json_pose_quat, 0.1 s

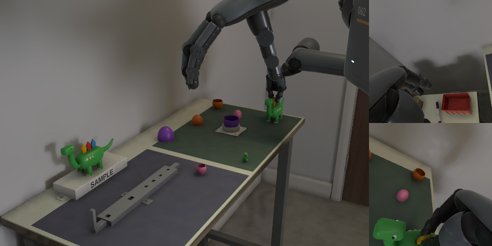R 134 -648 90, 1 0 -100, 50 -86 1, 0, tips 16 36 123, 24 53 125, 6 44 69, -13 41 61. L 468 275 456, 0 0 -100, -100 0 0, 96, tips 17 13 122, 29 -106 123, 6 -107 125, -18 -107 121. Base. Camera 585 879 631, -7 -92 -38, -100 8 0
{"right": {"position": [0.134, -0.648, 0.090], "rotation": [0.004, 0.965, 0.261, 0.006], "gripper": 0.000, "thumb": [0.016, 0.036, 0.123], "index": [0.024, 0.053, 0.125], "middle": [0.006, 0.044, 0.069], "ring": [-0.013, 0.041, 0.061]}, "left": {"position": [0.468, 0.275, 0.456], "rotation": [0.000, -0.707, 0.707, 0.000], "gripper": 0.096, "thumb": [0.017, 0.013, 0.122], "index": [0.029, -0.106, 0.123], "middle": [0.006, -0.107, 0.125], "ring": [-0.018, -0.107, 0.121]}, "base": [0.000, 0.000, 0.000]}

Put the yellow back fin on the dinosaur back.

{"right": {"position": [0.134, -0.649, 0.090], "thumb": [0.017, 0.041, 0.122], "index": [0.024, 0.047, 0.123]}, "left": {"position": [0.468, 0.276, 0.456]}}
